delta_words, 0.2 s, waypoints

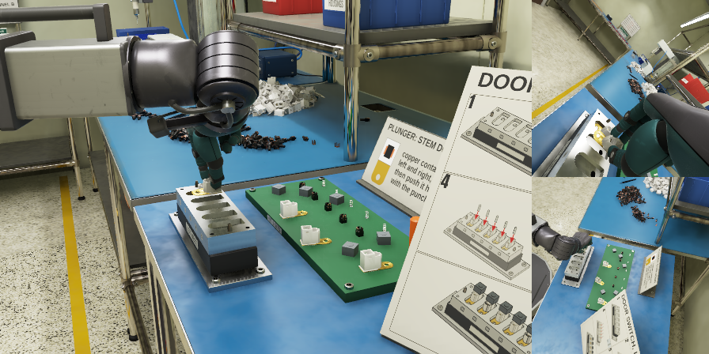R -85 274 779, 6 97 25, -35 -21 91, 10, tips 15 36 122, 23 61 122, 6 60 123, -8 29 67, -17 31 59. Base. Camera 368, -1 34 94, 100 4 0

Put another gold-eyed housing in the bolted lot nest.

R left 1 down 1 near 1 tipaway 0 close 10t501505498i500497499m500497499r500500498l501500501
